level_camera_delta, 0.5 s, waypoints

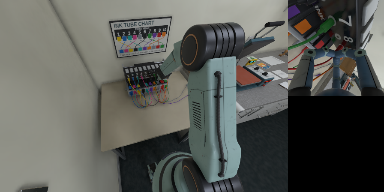R 158 540 658, 17 68 72, 62 -64 46, 0, tips 0 -9 133, 5 3 131, -8 6 134. Base. Head -14 52. Camera 1556, 0 78 62, 100 0 0

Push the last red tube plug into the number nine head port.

R500499498500500500515t500494500i508505502m495502499 B500500500
